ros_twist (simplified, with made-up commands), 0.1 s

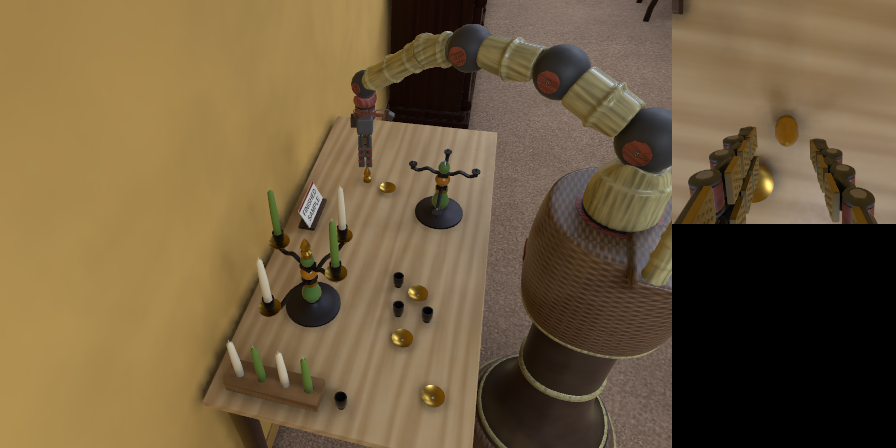R 751 -342 109, 0 0 -100, 27 -96 0, 44. Base. Camera 301 1000 1177, 28 -66 -70, -94 -35 -5

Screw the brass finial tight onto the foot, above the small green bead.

twist: {linear: {x: -0.006, y: -0.010, z: -0.082}, angular: {x: 0.00, y: 0.00, z: 0.00}}
gripper: {position: 0.044}
cmd_vel: {linear: {x: 0.000, y: 0.000}, angular: {z: 0.00}}
